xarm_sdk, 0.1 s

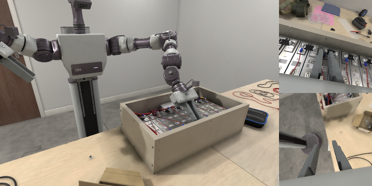R 469 -246 301, 0 59 -81, 100 0 0, 40. L 736 286 109, 79 -2 -62, -3 -100 0, 16. Camera 1075 -174 443, -81 46 -38, 49 87 -1
right.set_servo_cartesian([469.2, -245.7, 300.6, -179.9, -36.2, 89.9])
right.set_gripper_position(328)
left.set_servo_cartesian([736.0, 285.6, 109.3, -180.0, -52.0, -1.6])
left.set_gripper_position(131)

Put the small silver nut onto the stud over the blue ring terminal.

right.set_servo_cartesian([469.0, -245.7, 300.7, -179.9, -36.2, 89.9])
left.set_servo_cartesian([733.1, 285.2, 114.2, -180.0, -52.1, -1.6])
left.set_gripper_position(114)
